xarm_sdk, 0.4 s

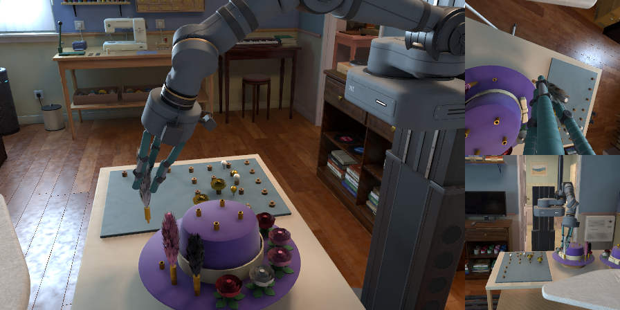R 673 97 958, 36 -20 -91, 79 -45 41, 26. Camera 652 831 1336, -20 -89 -41, -98 22 0
arm.set_servo_cartesian([673.2, 96.8, 957.9, 155.7, 0.0, 60.3])
arm.set_gripper_position(169)

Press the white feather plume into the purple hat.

arm.set_servo_cartesian([657.6, 185.2, 967.2, 155.9, 0.1, 60.3])
arm.set_gripper_position(107)
